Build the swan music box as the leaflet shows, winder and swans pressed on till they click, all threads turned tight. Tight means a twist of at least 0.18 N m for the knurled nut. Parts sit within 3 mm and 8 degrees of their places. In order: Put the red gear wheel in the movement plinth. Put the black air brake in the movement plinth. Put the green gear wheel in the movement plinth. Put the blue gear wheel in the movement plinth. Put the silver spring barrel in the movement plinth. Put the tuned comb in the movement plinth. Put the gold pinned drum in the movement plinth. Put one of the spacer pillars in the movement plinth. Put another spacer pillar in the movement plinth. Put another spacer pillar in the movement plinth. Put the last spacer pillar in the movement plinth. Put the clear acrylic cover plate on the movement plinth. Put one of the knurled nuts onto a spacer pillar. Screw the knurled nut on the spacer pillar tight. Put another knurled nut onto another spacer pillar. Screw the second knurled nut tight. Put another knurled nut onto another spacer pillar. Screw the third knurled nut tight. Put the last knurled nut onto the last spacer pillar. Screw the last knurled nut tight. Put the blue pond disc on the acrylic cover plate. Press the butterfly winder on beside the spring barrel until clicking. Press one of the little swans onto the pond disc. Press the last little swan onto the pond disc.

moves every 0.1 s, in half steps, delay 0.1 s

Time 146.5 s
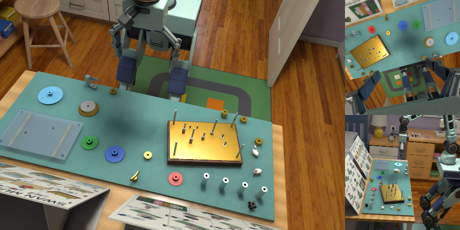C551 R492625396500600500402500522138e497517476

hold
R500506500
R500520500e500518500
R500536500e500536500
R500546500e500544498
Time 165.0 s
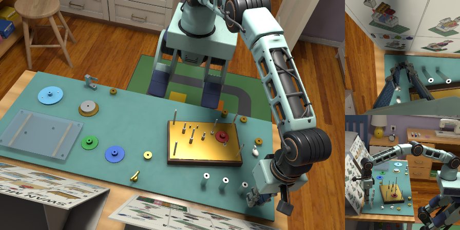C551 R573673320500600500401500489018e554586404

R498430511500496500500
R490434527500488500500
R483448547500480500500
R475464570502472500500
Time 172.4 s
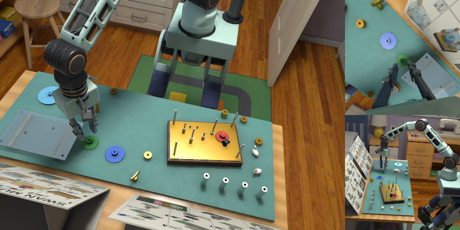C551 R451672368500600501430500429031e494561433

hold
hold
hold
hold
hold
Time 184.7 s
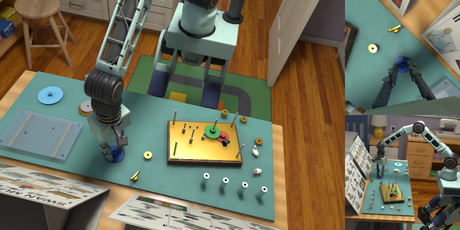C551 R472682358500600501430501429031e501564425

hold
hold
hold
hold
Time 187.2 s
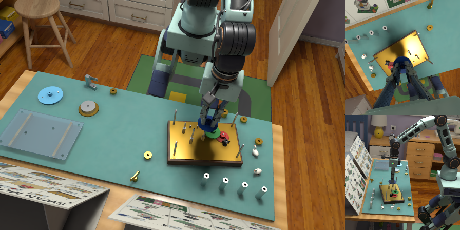C551 R541654371500600501403500525016e539538446

R498536500
R498520500
R500508500
R500502500
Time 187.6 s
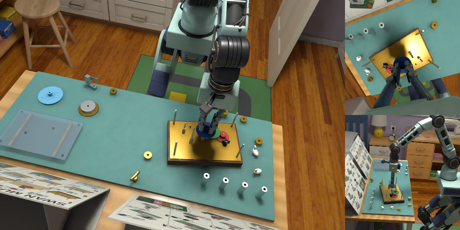C551 R541663371500600501403500525016e539540441

hold
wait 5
R500502500
R500506500
R500508500
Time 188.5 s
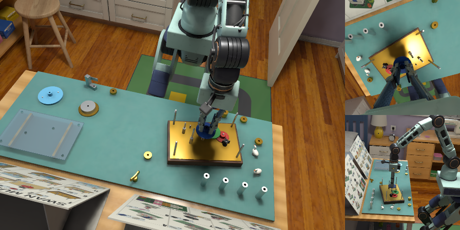C551 R541663371500600501403500525016e539540441

R500508498498500500500
R500508498
R500508500
R500514502
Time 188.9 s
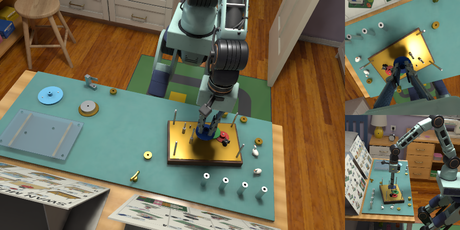C551 R541665371500600500403500525016e539541441

R500518500
R500520500
R500518500
R500512500
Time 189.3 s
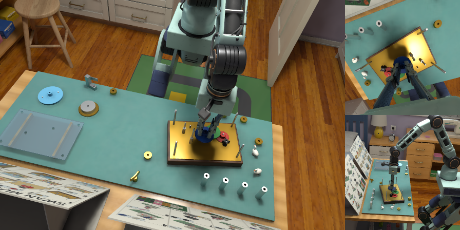C551 R541669371500600500403500525016e539542439

R500506500
hold
hold
hold
R500500500500502500510
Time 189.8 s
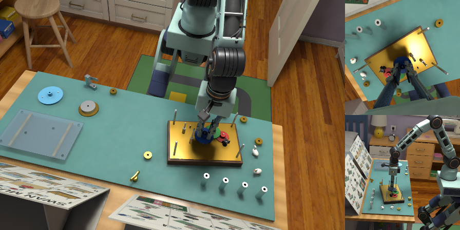C551 R541670371500600500403500525016e539542438

R500500500500502500508
hold
hold
R500488500
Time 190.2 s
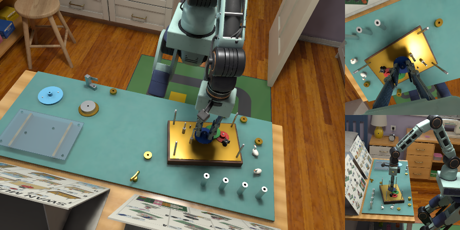C551 R541670371500600500403500526024e539542438

R500468500
R500448500
R500436500
R496432501
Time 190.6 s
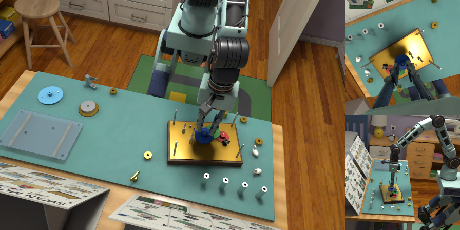C551 R541662371500600500403500526024e539540441

R489432505
R467446510502500500539
R439470519
R415494524
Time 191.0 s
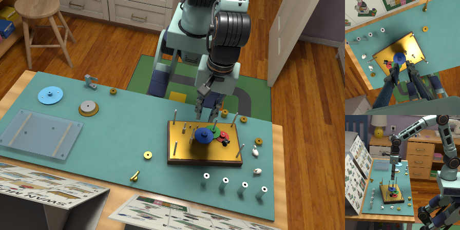C551 R536649373500600500403500526026e538536449

R404512529
R398520530
R398522530
R398520530500500502500
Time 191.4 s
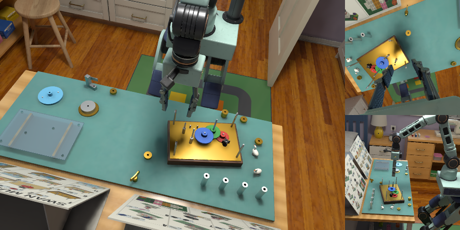C551 R515651379501600500403501526063e533535452

R396520531
R399520532
R399520532
R398520530
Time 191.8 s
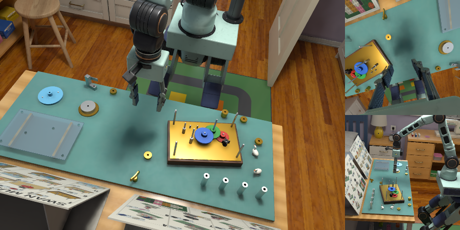C551 R492656387501600500403500526063e526536452

R398520530
R400522530
R400520530
R396520531
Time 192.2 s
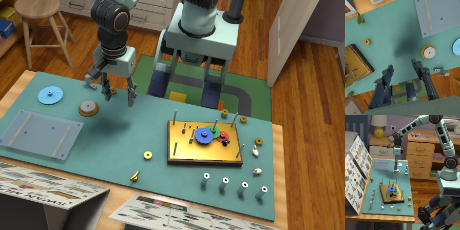C551 R470660394501600500403501526063e517539449

R400520530
R406526529
R420532525
R443534518499500502500
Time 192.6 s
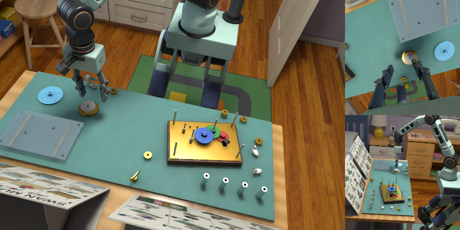C551 R449666400501600500403501526063e505545447

R469530507
R490522502
R500512500
R500504500
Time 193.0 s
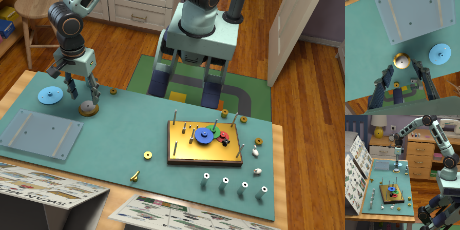C551 R443671402500600500403500526063e499549445

hold
hold
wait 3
R502516500
R506530499
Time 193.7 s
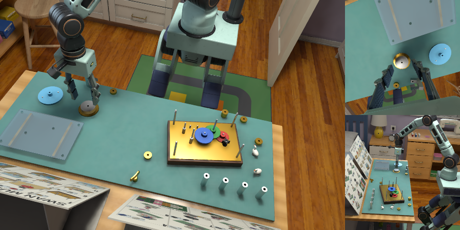C551 R443672402500600500403500526063e499549445

R506538499
R504536499
R500530502
R500520502
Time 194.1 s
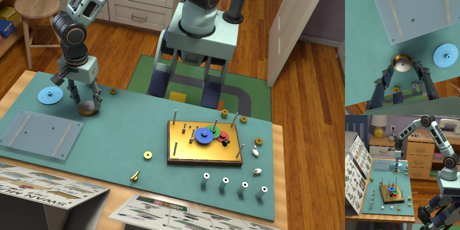C551 R444679402500600500403500526063e497551442

R500510500
R500506500
hold
hold
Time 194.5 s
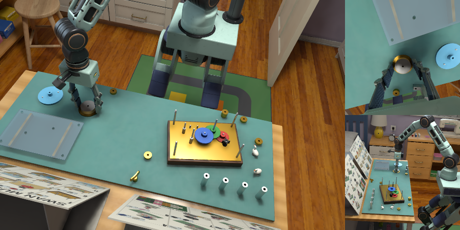C551 R444682402500600500403500526063e496553441

R500498498500500500460
R500500498500500500460
R500500500500500500460
R500500500500500500460
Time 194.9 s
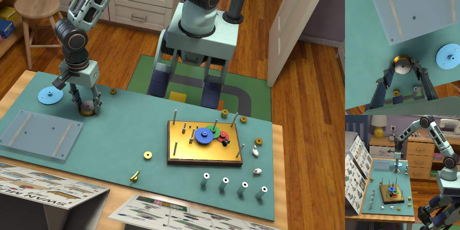C551 R444682402500600500403500526051e496553441

R500500500500500498460
R500500500500500500490
R500500500500500500490
R500500500500500500490
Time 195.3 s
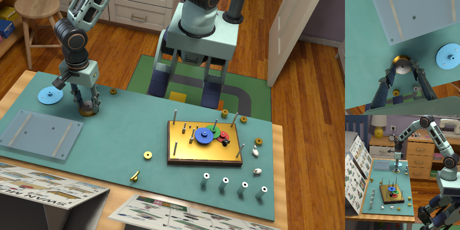C551 R444682402500600500403500526046e496553441

hold
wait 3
R506480499
R515462494
R541452484500504500500
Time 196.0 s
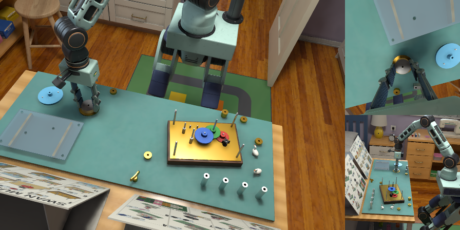C551 R445679402500600500403500526046e497552442

R566456476502506500500
R585458467502506500500
R591462466500508498500
R591464466500508498500
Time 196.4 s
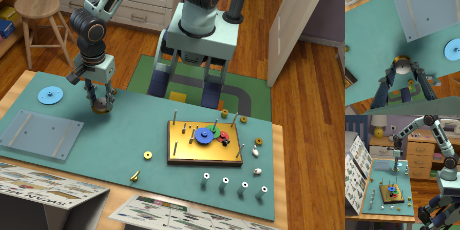C551 R460670396500600500405500530046e507545444

R593464466501508498500
R592466464502508500500
R594464463500508500500
R593464466500508498500
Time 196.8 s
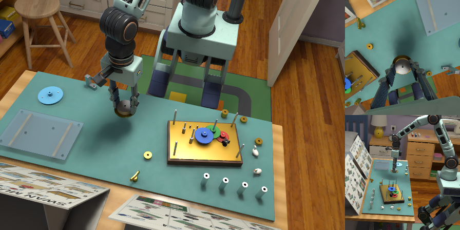C551 R478663389500600500406500535046e519540446

R593464466500508498500
R594464463500508498500
R594464465500508500500
R592464464500506500500
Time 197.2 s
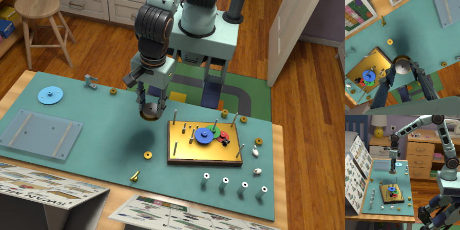C551 R500654380500600500409500542046e528537448

R590466464500506498500
R593468466500508498500
R591474466500508498500
R575498470500506500500
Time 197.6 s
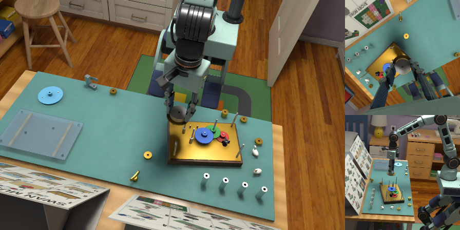C551 R521647372500600500412500547046e534537449

R555524479500504500500
R532532488500502498500
R512524497
R502516500
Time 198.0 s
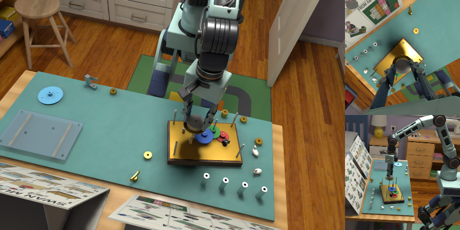C551 R531651368500600500413500549046e538539445

R500508500
hold
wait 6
R500502498
R498506499
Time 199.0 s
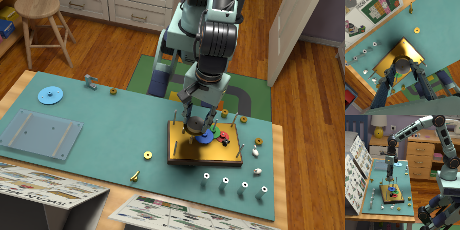C551 R531653368500600500413500549046e538539444

R498508499500500502500
R498508499
R500508498
R500510500
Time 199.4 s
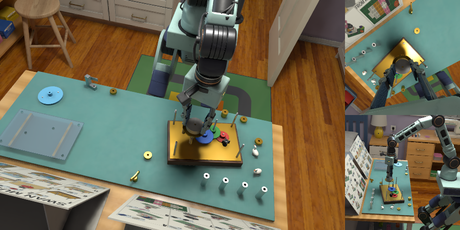C551 R530654367499600500413499549046e538540442

R500516502
R500524500
R500538500
R500546500
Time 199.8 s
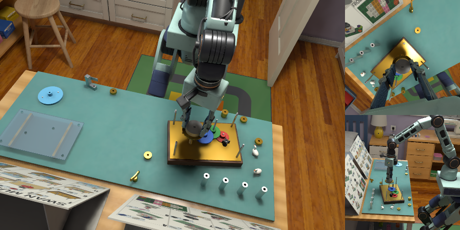C551 R530658367499600500413499549046e538541441

R500540500
R500526500
R500514500
R500508500
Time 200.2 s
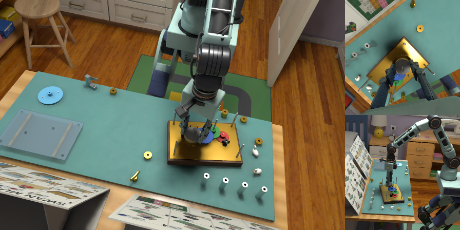C551 R530666367499600500413499549046e538543437

hold
hold
R500500500500500500510
hold
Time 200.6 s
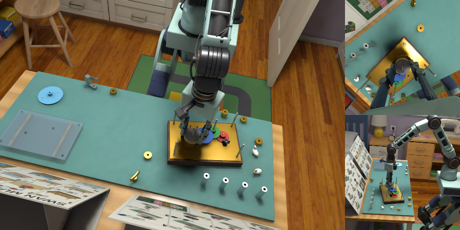C551 R530667367499600500413499549046e538543436

hold
hold
R500490500
R500470500
